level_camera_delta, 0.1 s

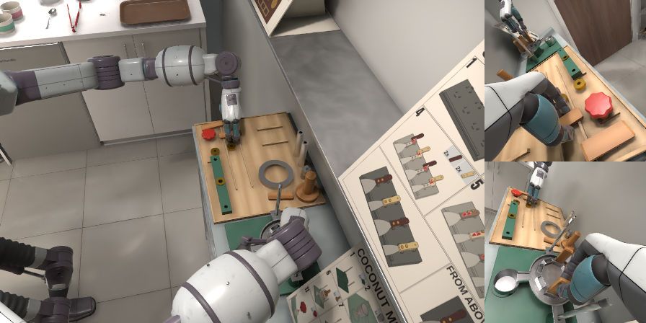R 131 879 480, 2 100 4, 31 -5 95, 1, tips 22 42 153, 24 71 155, 9 56 79. L -32 996 998, 0 100 -1, -21 1 98, 24, tips 22 -35 153, 30 -81 155, 6 -79 155. Base. Camera 1027, 1 76 65, 100 -2 0

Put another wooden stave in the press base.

R500498500500500500501t500499500i500501500m500500500 L500500500500500500484t499500500i500501500m500501500 B500500500
